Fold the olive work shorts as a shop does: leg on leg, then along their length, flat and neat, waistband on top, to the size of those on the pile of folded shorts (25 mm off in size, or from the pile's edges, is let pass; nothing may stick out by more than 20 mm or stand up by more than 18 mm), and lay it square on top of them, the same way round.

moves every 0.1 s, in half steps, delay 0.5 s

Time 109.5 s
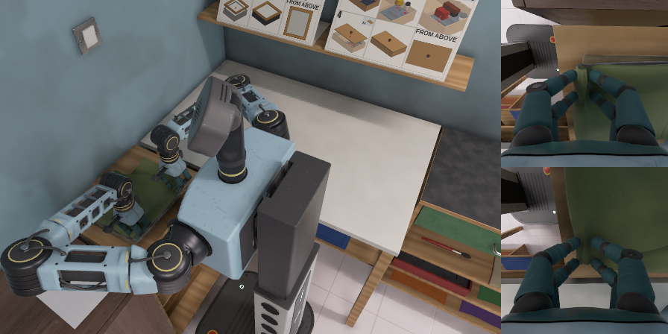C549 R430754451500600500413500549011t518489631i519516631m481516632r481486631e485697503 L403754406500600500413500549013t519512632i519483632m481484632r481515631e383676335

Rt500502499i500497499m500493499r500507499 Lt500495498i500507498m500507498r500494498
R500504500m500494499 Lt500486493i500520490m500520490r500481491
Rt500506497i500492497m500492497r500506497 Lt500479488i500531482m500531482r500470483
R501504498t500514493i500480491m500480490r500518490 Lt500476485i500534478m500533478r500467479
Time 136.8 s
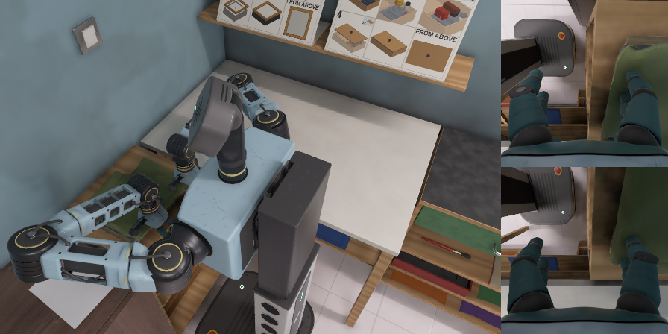C549 R443755442500600500413500549112t518434631i519566632m481566631r481434631e488696504 L421756403500600500413500549112t519566631i519434631m481434631r481567631e383675342

Lr500499501
hold
Ri500499501
Rm500498500 Lr500498501
hold
Lt499499500r500498501
R501500498
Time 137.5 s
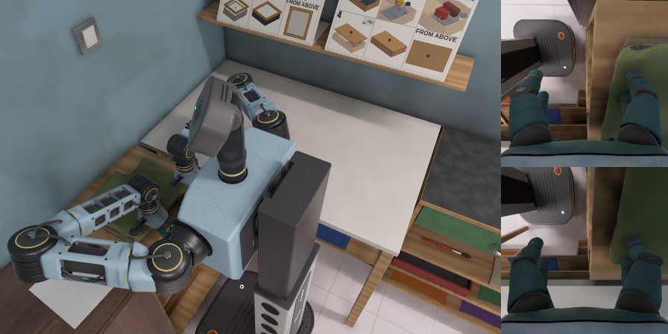C549 R443756443500600500413500549112t518434631i519566631m481566631r481434631e488696504 L421756403499600500413500549112t519566631i519434631m481434631r481566631e383676342

R501494498 L503496499
R501488498 L503488499r500498501
R503478499 L503478499t500499501
R503466499m500500501 L501466498r500499501
R503450499m500501500 L501452498t501500500r500501500
R501440498 L501440498
R501432498 L503434499
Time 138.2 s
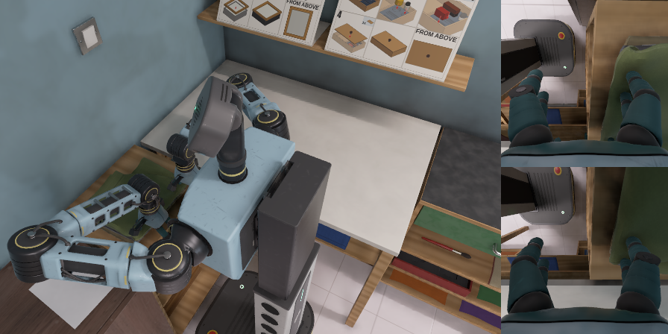C549 R443755443500600500413500549112t518434631i519566631m481565631r481434631e488695504 L421755403500600500413500549112t518566631i519434631m481434631r481566631e384675342

R500432500e493462502 L502432501
R501440498e492468499 L500440500
R501452498 L501450498
R501470498 L501468498
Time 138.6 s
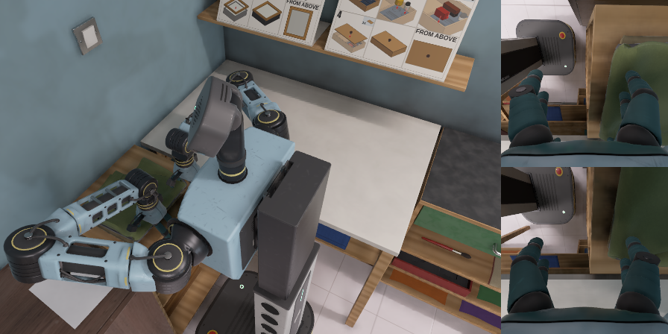C549 R443747443500600499413500549112t518434631i519566631m481566631r481434631e487692505 L421747403500600500413500549112t519565631i519434631m481434631r481565632e384672340

R502486501 L503486499
hold
hold
hold
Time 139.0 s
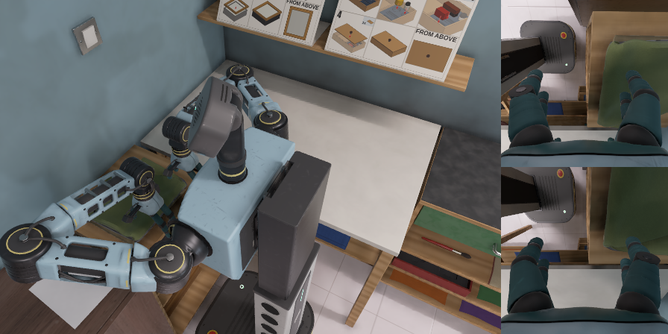C549 R443736443500600499413500549112t518434631i519566631m481566631r481434631e486687505 L421736403500600500413500549112t519566631i519434631m481434631r481566632e385667338

R495492503 L495494503
R485484506 L485486506
R474474514 L471474511
R464466520 L460464518
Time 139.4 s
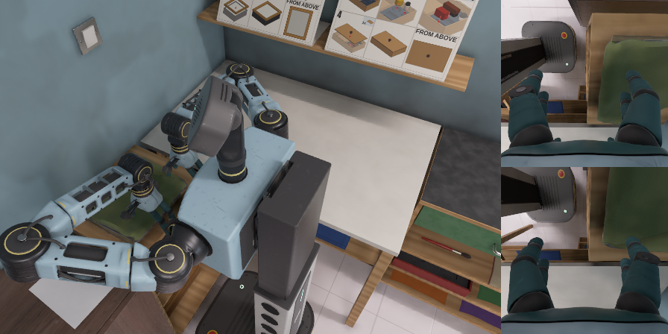C549 R443735443500600499413501549112t518434631i519566631m481566631r481434631e486686505 L421735404500600500413500549112t519566631i519434631m481434631r481566632e385666338

R458460524 L455458521
R456456525 L453456522
R456456525 L453456520
R458456526 L453458520
R458456524 L453458520502500501500
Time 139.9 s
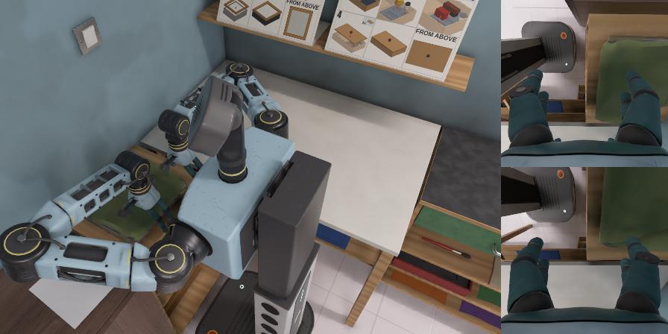C549 R440732444501600499413501549112t518434631i519566631m481566631r481434631e485685505 L418732405500600500413500549112t519566631i519434631m481434631r481566632e385665337

R458456524 L453458522
R456456523501500503500 L453456522
R458460524e479476487 L455458521
R466466520e487470489 L463464517
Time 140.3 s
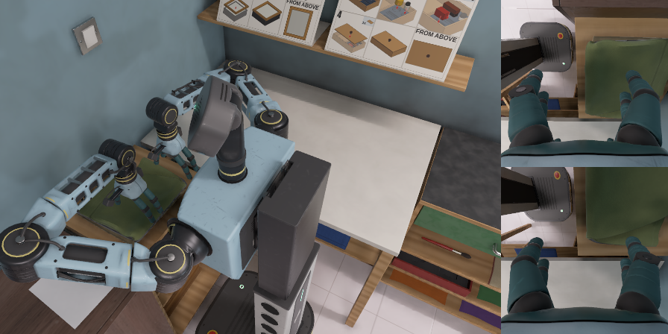C549 R432724449501600499413501549112t518434631i519566631m481566631r481434631e483682504 L409724409500600499413501549112t519566631i519434631m481434631r481566632e386664337

R476474515502500501500e494474494 L475474513
R487482508 L485484506
hold
L500498500
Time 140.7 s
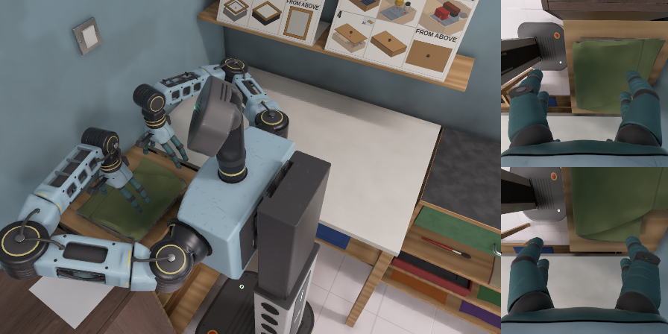C549 R424716454501600499413501549112t518434631i519566631m481566631r481434631e479678502 L400717413501600500413500549112t519566631i519434631m481434631r481566632e386662338

hold
hold
hold
hold
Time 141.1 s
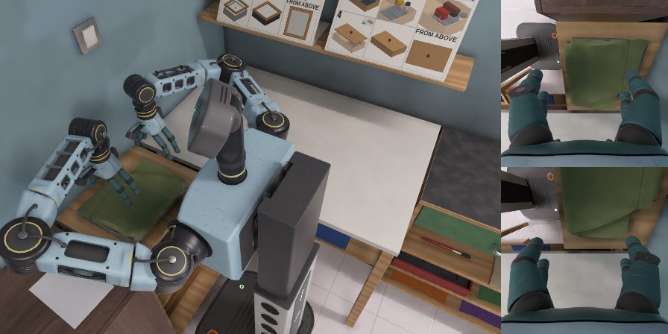C549 R419712456500600500413500549112t518434631i519566631m481566631r481434631e478675501 L396712415500600500413500549112t519566631i519434631m481434631r481566632e387662339

hold
hold
hold
hold
